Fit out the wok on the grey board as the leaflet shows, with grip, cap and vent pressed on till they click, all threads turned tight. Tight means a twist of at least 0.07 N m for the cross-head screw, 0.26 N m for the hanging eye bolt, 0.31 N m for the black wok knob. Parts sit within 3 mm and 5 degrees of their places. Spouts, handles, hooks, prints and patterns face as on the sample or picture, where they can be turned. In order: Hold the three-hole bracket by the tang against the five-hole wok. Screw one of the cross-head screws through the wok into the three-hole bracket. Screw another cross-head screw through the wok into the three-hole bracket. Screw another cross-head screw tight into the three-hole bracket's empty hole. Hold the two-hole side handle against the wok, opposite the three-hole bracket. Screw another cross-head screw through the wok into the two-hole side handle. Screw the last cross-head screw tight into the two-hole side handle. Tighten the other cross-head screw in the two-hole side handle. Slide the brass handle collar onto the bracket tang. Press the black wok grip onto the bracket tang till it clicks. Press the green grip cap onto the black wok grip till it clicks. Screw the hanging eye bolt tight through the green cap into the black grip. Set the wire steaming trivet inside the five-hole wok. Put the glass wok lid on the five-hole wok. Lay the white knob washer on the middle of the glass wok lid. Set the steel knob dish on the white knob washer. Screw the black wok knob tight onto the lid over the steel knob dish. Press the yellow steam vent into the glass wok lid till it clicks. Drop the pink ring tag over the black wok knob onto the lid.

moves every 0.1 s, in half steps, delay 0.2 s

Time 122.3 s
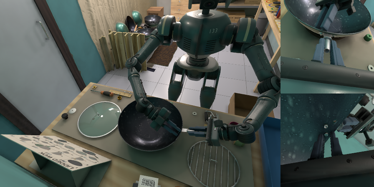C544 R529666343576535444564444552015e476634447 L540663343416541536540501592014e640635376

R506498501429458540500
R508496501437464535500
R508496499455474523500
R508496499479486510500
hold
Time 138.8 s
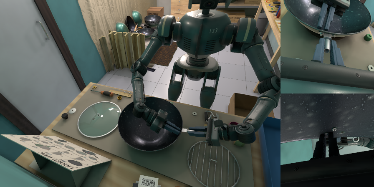C544 R530666344584531456541516590007e484640443 L540663343416541535540501592014e640635376

R504498496504502496500
R503498494520514486500e491494505
R503498494541526477500
R501500492560538467500
R501500492571544458500
R501500494576548455500
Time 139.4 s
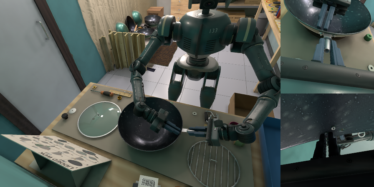C544 R529666344582532452553493585007e482639444 L540663343416541535540502592014e640635376

R501502494578548455500
R501502494578548455500
R500502496578548453500
R502502496578548453500
R502502498578548455500
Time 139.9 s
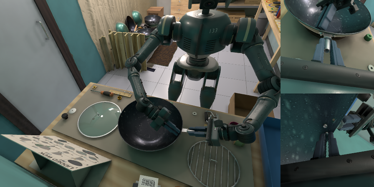C544 R528667343572538442562428530007e476633447 L540663343416541535540502592014e640635376

R504502498576548455500
R504502498574548454500
R504502500565542459500e505450476
R504500498554534466500
R506498499533520480500
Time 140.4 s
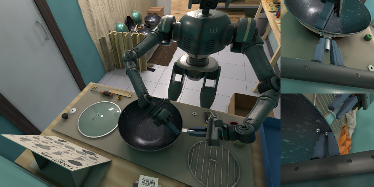C544 R528668343565552444525416452007e473620444 L540663343416541535540502592014e640635376

hold
hold
R504498496500502496500
hold
R504496496498502498508
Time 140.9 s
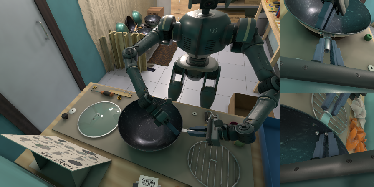C544 R528669343564555447510425434007e474614441 L540663343416541535540502592014e640635376

hold
hold
hold
R502498496498498500500
R502498496481490510500
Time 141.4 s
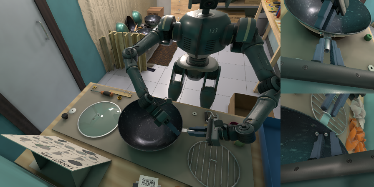C544 R528668343564555446509425435015e474614442 L540663343416541535540502592014e640634376

R502498496461478522500
R504496496444466530500
R504494498435460537500
R502496498431458540500
R502498498429458540500
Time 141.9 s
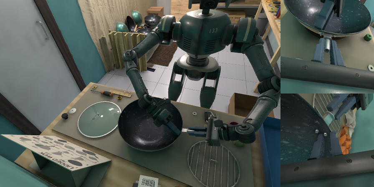C544 R528667343566548443533413464015e473620444 L540663343416541535540501592014e640635376

R502498498429458540500
R504498502431458540500
R504500502437462535500
R504500500450470528500
R502500498470484517500
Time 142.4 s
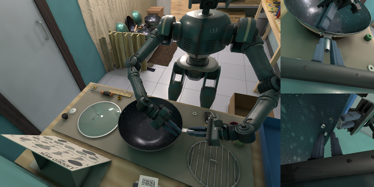C544 R529666343573537443563431536015e475633447 L540663343416541535539501592014e640634376

R502500496489494507500
hold
hold
R501500494498502500496
hold
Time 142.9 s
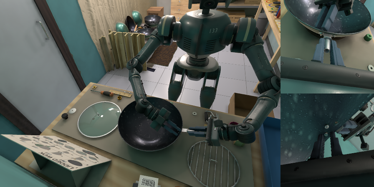C544 R529666343576534445564446554015e477636447 L540663343416541535540501592014e640634376

R502500496500500500497
R500500496504502498500
R500502496520512488497
R500502496537524478500
R498504496556534468500
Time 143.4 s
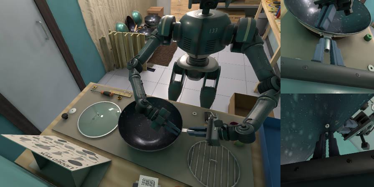C544 R529666343576535444564444552007e477636447 L540663343416541535540501592014e640634376

R498504496567542462500
R500504496571544458500e485448488
R500504498572544456500
R500504498572546456500
R502504498571544458500
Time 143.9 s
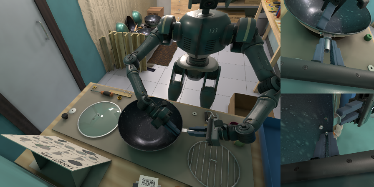C544 R528667343568544442550414493007e474628446 L540663343416541535540501592014e640635376

R502502498563540463500
R502500498550532470500
R502500498529520479500
hold
hold
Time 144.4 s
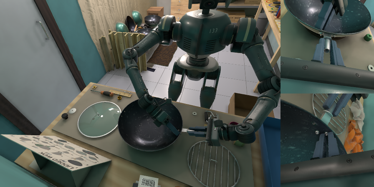C544 R528669343564555447512424436007e474616442 L540663343416541536540501592014e640634376

R504498496500504498508
hold
hold
R502500498
R502500498496498500500
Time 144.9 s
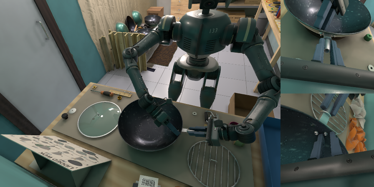C544 R528668343564555446509425435015e474615441 L540663343416541535540501592014e640635376

R502498498481488510500
R502498496459474523500
R504496496440464533500
R506494499429456540500
R506494499423452541500
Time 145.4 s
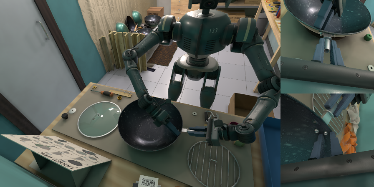C544 R528668342565551443525415453015e473618443 L540663343416541536540502592014e640634376

R502496498421454539500
R502498500430458532500 L498502504502502500500
R502498498443464523500
R502498496466478512500
R502498496485494504500
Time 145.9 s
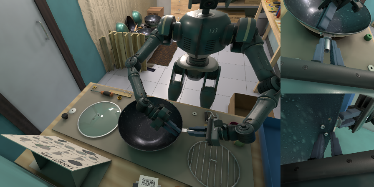C544 R529667343574536443558423527015e476633447 L540663343416542536540502592014e640634376

hold
hold
R500500496500500500495
hold
R502498496500500500495
R504498496500502500497
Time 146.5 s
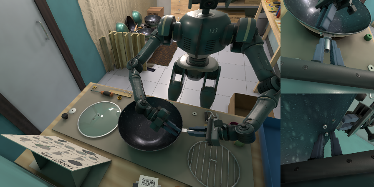C544 R529667343577533445558429539014e478636447 L540663343416542536540502592014e640634376

hold
R502500496500500498497
hold
hold
hold
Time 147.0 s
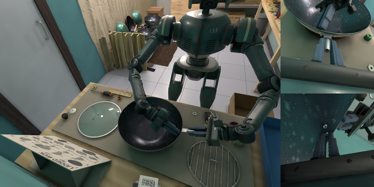C544 R529667343577533445558429539007e478636447 L540663343416542536540501592014e640634376

hold
R502500496502504498500
R500500496517512492500
R501502494534522484500
R501502494549532478500
R500504496558538473500
R500504496564540471500e484438486
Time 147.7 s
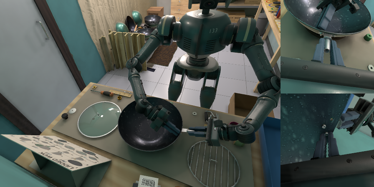C544 R528667343574535443557422526006e476634447 L540663343416541536540501592014e640634376

R500504496566540471500
R500504496566538471500
R500502498564538469500
R502502498558534473500
R502502498547526477500
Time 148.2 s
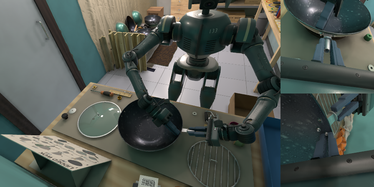C544 R528668343565551444535414463006e473620444 L540663343416541536540501592014e640635376

R502500496528516485500
hold
hold
R502498496502502500508
hold
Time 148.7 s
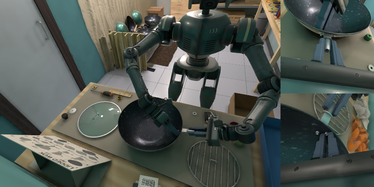C544 R528669343564558450513428432006e475613440 L540663343416541536540501592014e640635376

hold
hold
R503494492496500500500
R503494492477490509500
R503494492455478521500
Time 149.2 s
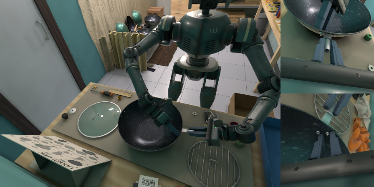C544 R528669344564559451514429431014e475613440 L540663343416542536540502592014e640635376

R505494495436466531500
R507492495425456536500
R506494497421452537500
R504496498419452535500
R504498502428456530500
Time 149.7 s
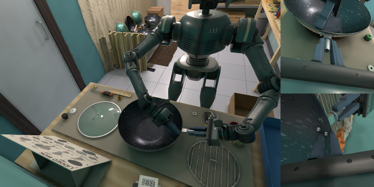C544 R528667342566548442546413481014e473622444 L540663343416541536540501592014e640635376

R504500502441462521500
R502500498464476512500
hold
hold
hold
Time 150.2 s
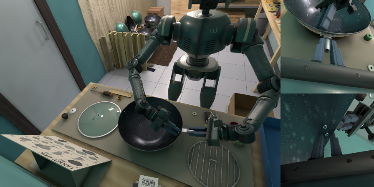C544 R529667343577533445558429539014e477636447 L540663343416542536540501592014e640635376

R500498496500502500495
hold
R504498496498500500496
hold
R502500496500500500497
hold
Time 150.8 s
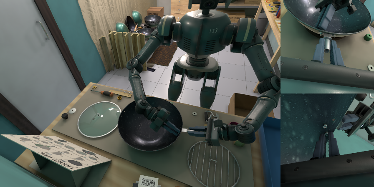C544 R529667343577533445559429539007e477636447 L540663343416542536540502592014e640635376

hold
hold
R502500496509506495500
R500502496523516489500
R500502496539526480500
R500504496551534476500
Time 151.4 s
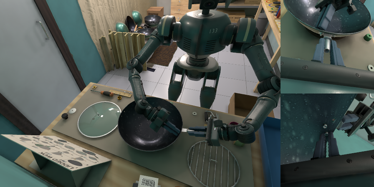C544 R529667343576533445558428537007e477636447 L540663343416541536540501592014e640635376

R500504496558536473500
R500504496562538473500
R500504498557534475500
R500502498549530478500e498448480
R502502498536522484500
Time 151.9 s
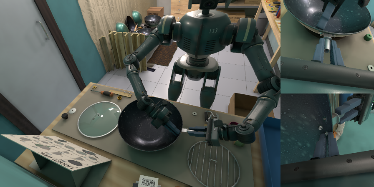C544 R528668343568545442546412486007e473627446 L540663343416541536540501592014e640635376

R502500496519512490500
hold
hold
R502500496502502498512
hold
